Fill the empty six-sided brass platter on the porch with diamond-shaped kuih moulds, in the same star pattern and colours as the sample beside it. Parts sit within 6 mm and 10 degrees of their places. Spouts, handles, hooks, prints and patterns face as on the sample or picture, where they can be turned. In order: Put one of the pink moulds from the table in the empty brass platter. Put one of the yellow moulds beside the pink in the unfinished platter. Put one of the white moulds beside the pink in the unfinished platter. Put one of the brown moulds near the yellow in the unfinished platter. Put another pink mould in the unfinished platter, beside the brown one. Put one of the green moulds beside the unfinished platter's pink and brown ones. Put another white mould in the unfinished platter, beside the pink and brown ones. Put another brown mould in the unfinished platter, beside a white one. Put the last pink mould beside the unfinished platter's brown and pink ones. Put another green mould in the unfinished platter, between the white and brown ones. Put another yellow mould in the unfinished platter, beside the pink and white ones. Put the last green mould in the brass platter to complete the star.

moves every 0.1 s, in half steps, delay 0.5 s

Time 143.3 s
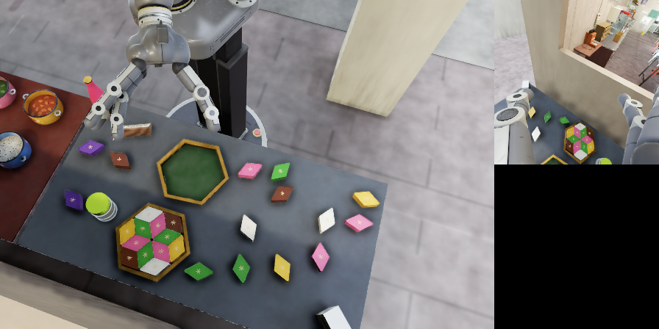C567 R462650333510543410403483481144t500415677i530625657m500583679r470625657e441572481

R577576499504488501500t500507500m500488500
R578574497506488502500t500508500m500488500
R576574496506488502500t500508499m500488500
R577574499504488501500t500509499m500488500
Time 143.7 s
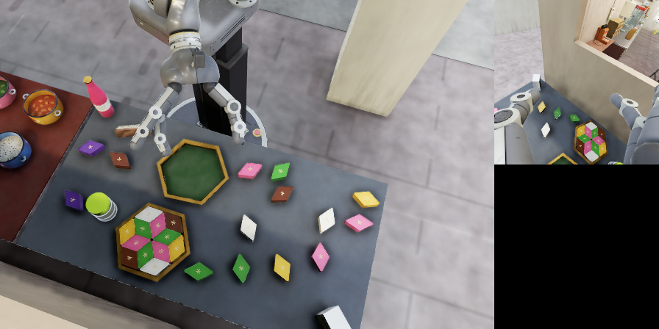C567 R478666333517547413405483473121t500424676i530625657m500569678r470625657e444570467

R577574499504488501500t500509500m500488500
R577576499506488502500t500509500m500489500
R575576498506488502500t500510500m500495500
R575576498506488502500t500510500m500496500e554540432
